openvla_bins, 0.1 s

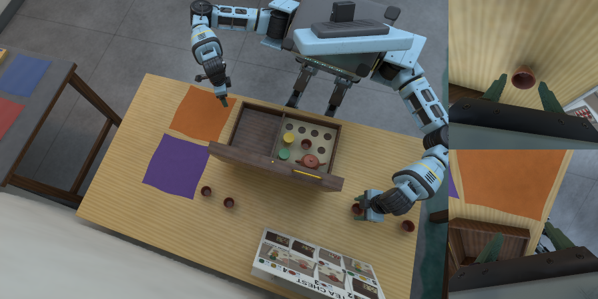R 1 -242 1260, 20 34 92, -10 -93 37, 87. L 529 235 1112, -15 31 94, -17 93 -33, 66. Base. Camera 1222, -11 -35 -93

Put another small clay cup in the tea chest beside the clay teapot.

128 128 128 128 128 128 201 128 129 131 128 128 128 146 128 128 128
